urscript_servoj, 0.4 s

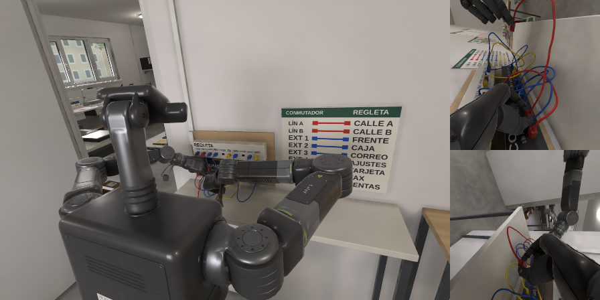R joints 100 26 -95 118 49 -51 6, 459 60 962, 64 0 -77, 0 100 0, 2, tips 14 36 124, 16 60 125, 7 45 63, -10 44 56, -22 42 51. L joints 95 54 -97 84 124 -33 -98, 633 227 937, 70 -6 -71, 6 100 -3, 1, tips 16 -35 125, 16 -58 126, 7 -45 63, -10 -43 56, -22 -42 51. Torso joints 246. Base. Camera -258 -326 1456, 84 40 -36, 39 -91 -10
servoj([1.7397, 0.4484, -1.6661, 2.0621, 0.8529, -0.8825, 0.1062]) # right
rq_move(250) # right
set_thumb([0.014, 0.036, 0.124]) # right
set_index([0.016, 0.060, 0.125]) # right
set_middle([0.007, 0.045, 0.063]) # right
set_ring([-0.010, 0.044, 0.056]) # right
set_little([-0.022, 0.042, 0.051]) # right
servoj([1.6500, 0.9392, -1.6868, 1.4685, 2.1585, -0.5742, -1.7074]) # left
rq_move(252) # left
set_thumb([0.016, -0.035, 0.125]) # left
set_index([0.016, -0.058, 0.126]) # left
set_middle([0.007, -0.045, 0.063]) # left
set_ring([-0.010, -0.043, 0.056]) # left
set_little([-0.022, -0.042, 0.051]) # left
set_torso([0.246])
set_base([0.000, 0.000, 0.0000])

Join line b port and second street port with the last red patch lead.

servoj([1.7392, 0.4481, -1.6669, 2.0596, 0.8541, -0.8803, 0.1042]) # right
rq_move(255) # right
set_thumb([0.015, 0.048, 0.120]) # right
set_index([0.018, 0.046, 0.120]) # right
set_ring([-0.010, 0.044, 0.055]) # right
servoj([1.6264, 0.9352, -1.6659, 1.4530, 2.1612, -0.5447, -1.7416]) # left
rq_move(255) # left
set_thumb([0.020, -0.070, 0.107]) # left
set_index([0.023, -0.022, 0.106]) # left
set_middle([0.007, -0.045, 0.062]) # left
set_ring([-0.010, -0.043, 0.057]) # left
set_base([0.000, 0.000, 0.0003])
